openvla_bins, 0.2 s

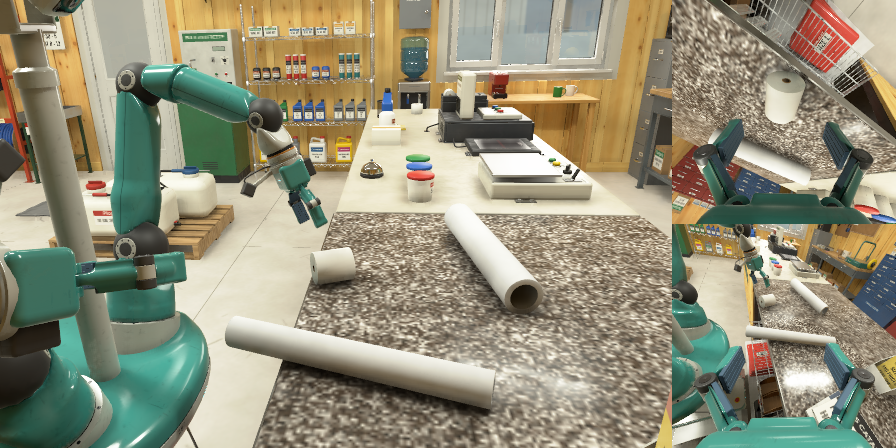R -182 43 461, 44 -3 90, 89 -11 -44, 96. L -47 -1 1024, 39 89 23, -37 -8 93, 96. Camera 491, -3 -93 -36

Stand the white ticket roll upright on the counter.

128 128 128 128 128 128 255 131 138 127 139 142 136 255
